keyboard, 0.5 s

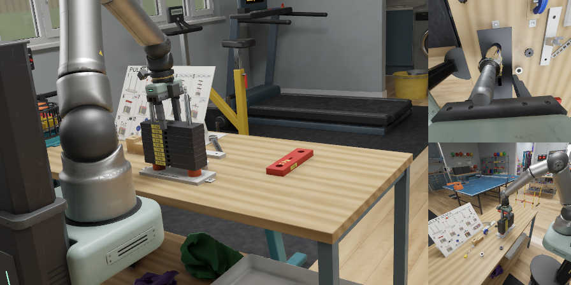R -159 350 1428, 6 100 -4, 60 0 80, 55. Base. Camera 1294, -3 28 96, 100 9 0

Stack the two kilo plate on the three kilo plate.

> d1 f4 s1 z13
